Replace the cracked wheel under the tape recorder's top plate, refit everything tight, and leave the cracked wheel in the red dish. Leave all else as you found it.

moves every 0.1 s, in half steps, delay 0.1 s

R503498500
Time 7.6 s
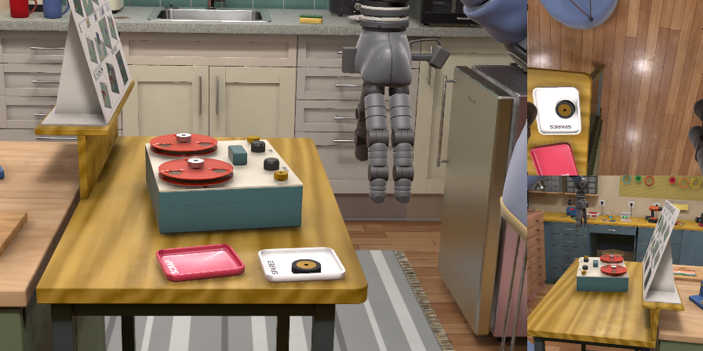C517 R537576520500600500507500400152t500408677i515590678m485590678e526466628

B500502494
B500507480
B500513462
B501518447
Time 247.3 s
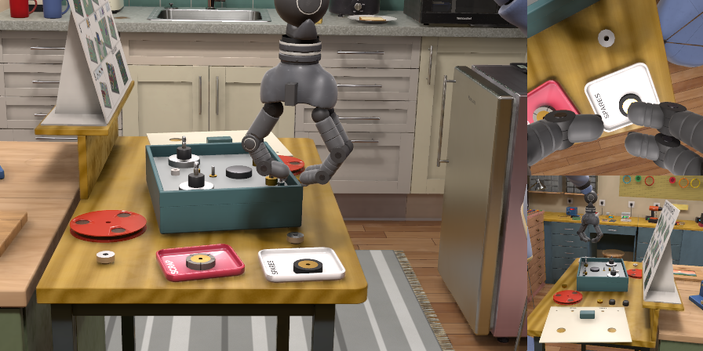C517 R512593557500600500595500469019t500478657i515520659m485520659e539465656

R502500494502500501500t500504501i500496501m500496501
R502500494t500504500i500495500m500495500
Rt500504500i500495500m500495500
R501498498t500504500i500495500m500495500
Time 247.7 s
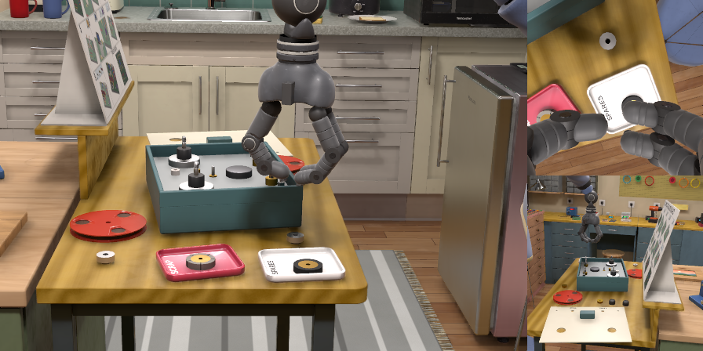C517 R512593557500600500595500469010t500482659i515515660m485515660e539465657

Rt500504500i500495500m500495500
Rt500504500i500495500m500495500
Rt500499500i500502500m500502500
R506508492500490500500t500489500i500513500m500513500
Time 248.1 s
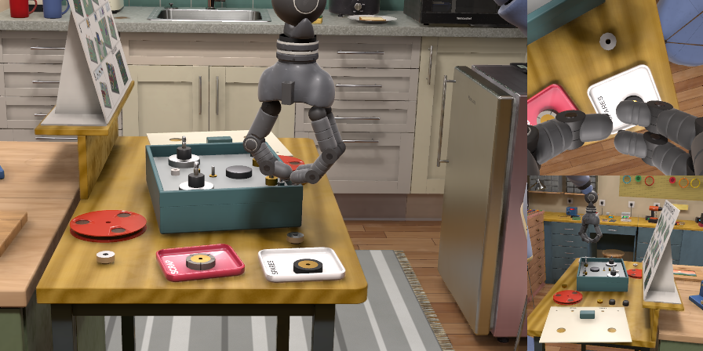C517 R512593557500600500595500469000t500487659i515509660m485510660e539465657

R512522484500474500500t500481500i500522500m500521500
R519540472500464500500t500481500i500521500m500521500
R524554463500464500500
R523562460500464500500e478526453
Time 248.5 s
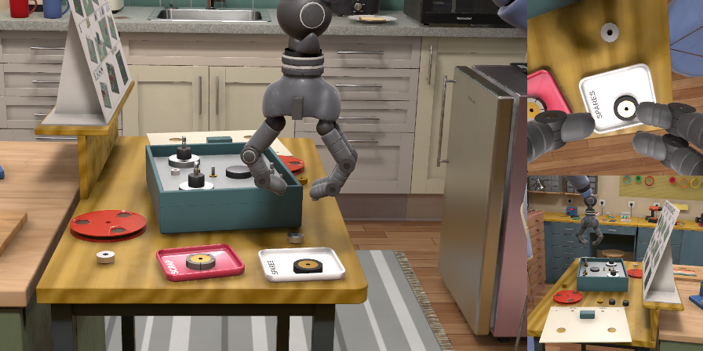C517 R514599554500600500599500487040t500468659i515530660m485530660e538466654

R522562464500464500500e481524455
R517554475500468500500e483524467
R510542487500478500500e485522481
R504524495499488502500e489514494
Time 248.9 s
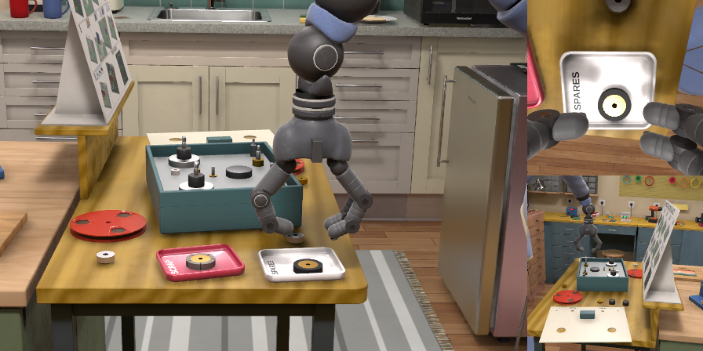C517 R518611547500600501599500511047t500464659i515534660m485534660e534471644

hold
hold
R501498498500500500500
R501498498t500501500i500499500m500499500
R501508498
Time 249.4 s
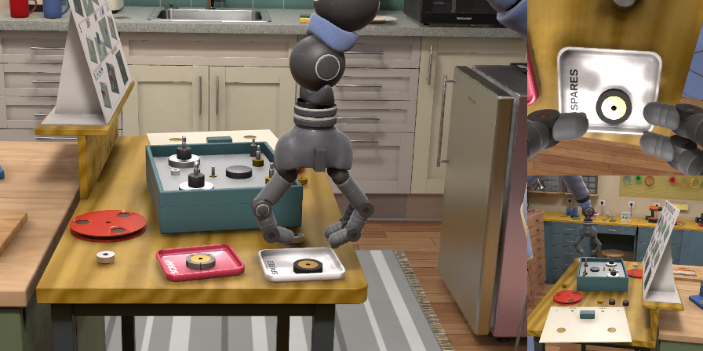C517 R518614547500600500599500514048t500464659i515534660m485534660e533473643

R501522498t500500499
R501530498t500500499
R501532498t500499500i500499500m500499500
R501526498t500500501m500498499
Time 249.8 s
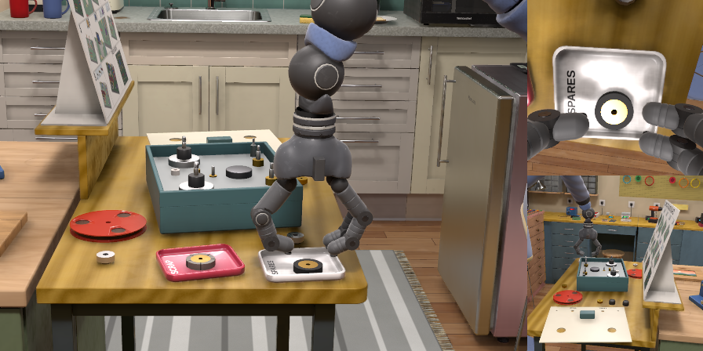C517 R518618547500600500599500514046t500465658i515533660m485534660e531476642

R501518498t500503500i500497499m500497499
R501510498t500506498i500495498m500495498
Ri500495498
Rt500499501i500501501m500501501
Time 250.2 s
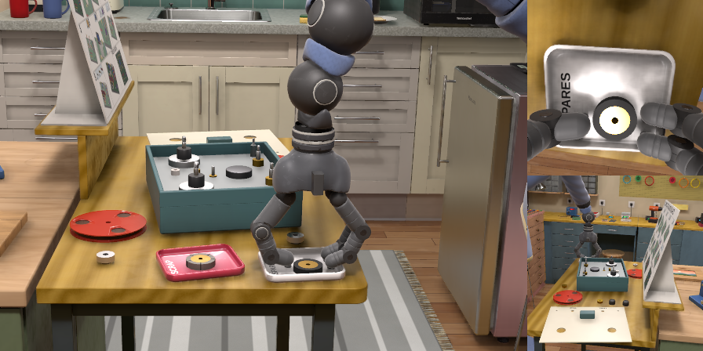C517 R518622547500600500599500514041t500467658i515531659m485531659e529479641

Rt500497501
hold
R503500500i500502500
R501506498m500501500
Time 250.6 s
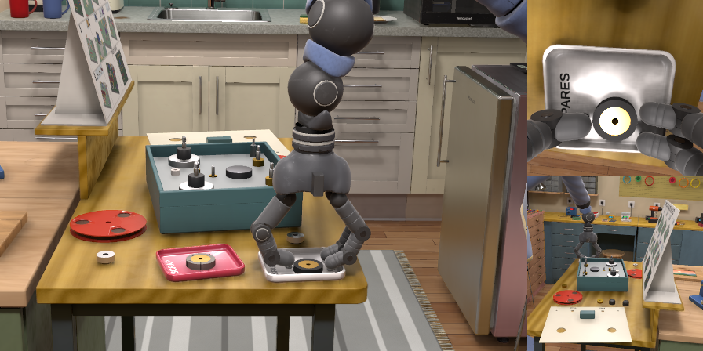C517 R518622547500600500599500514042t500467659i515531660m485531660e529479641

R501506498
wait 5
Rm500501500
hold
Rt500505500i500497500m500497500
R501498498500498500500t500506500i500495500m500495500
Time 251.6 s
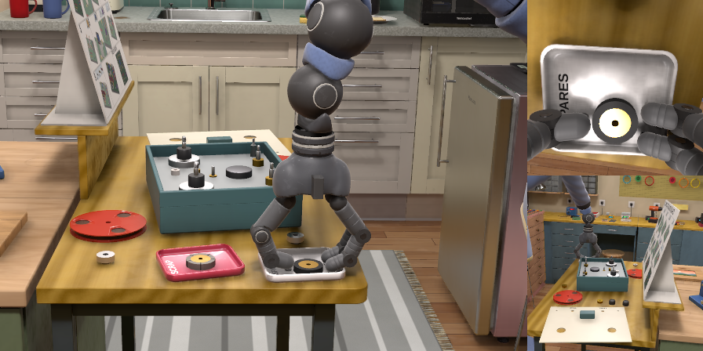C517 R518623547500600500599500514043t500466658i515532660m485532660e529479641

hold
R501498498500500500500t500503500i500495500m500495500
Rt500498500i500500501m500495500
Rm500499500
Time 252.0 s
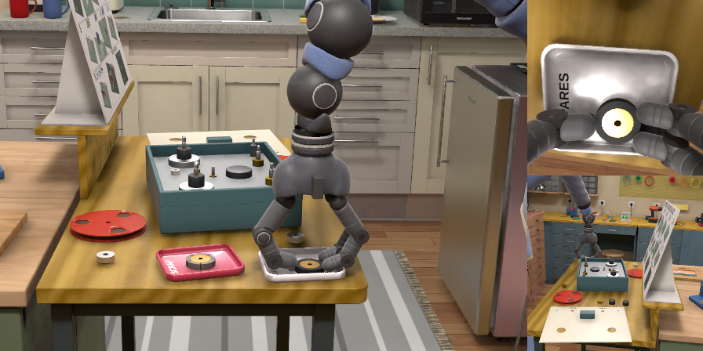C517 R518623547500600500599500515034t500471659i515528660m485527660e529479641

Rt500501499i500499499
Rt500503499i500497499m500499499
Rt500502499i500498499m500500499
Rt500502499i500498499m500498499
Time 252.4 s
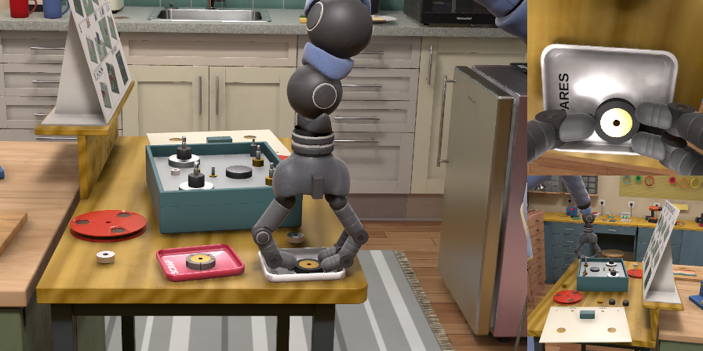C517 R518623547500600500599500515033t500471658i515527660m485526660e529479641

Ri500497499m500497499
hold
Rt500502500
Rt500503499
Rt500504499i500497499m500497499
Ri500496499m500496499
Rt500505499
hold
Ri500495498m500495498
hold
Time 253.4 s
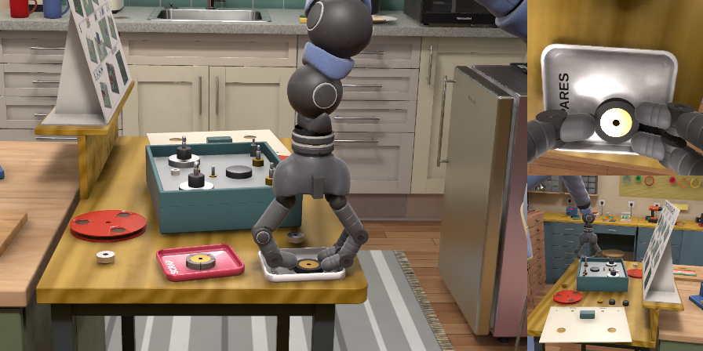C517 R518623547500600500599500515033t500471658i515527660m485526660e529479641

hold
R503496500t500505498
R503492500
R501486498t500506498
R501482498
R501480498
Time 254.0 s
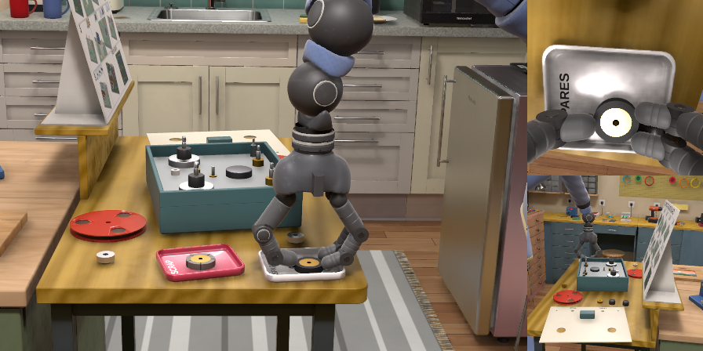C517 R518622547500600500599500515032t500471658i515527660m485526660e529479641

R501478498
R501484498
hold
hold
